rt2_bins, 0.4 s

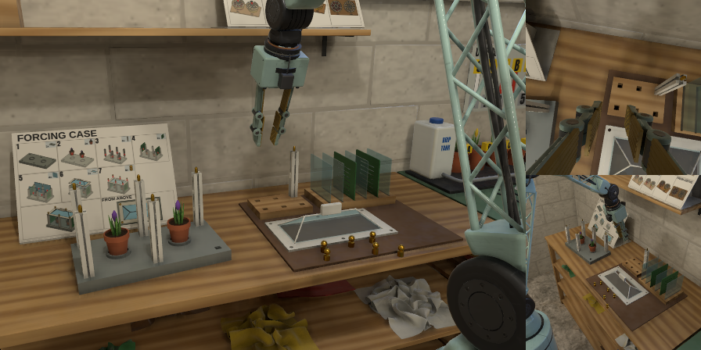R 657 -391 263, 27 -19 -94, -62 -78 -2, 38. Camera 74 658 550, 47 -83 -32, -87 -49 1

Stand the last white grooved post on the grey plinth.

0 111 54 125 128 127 124 200
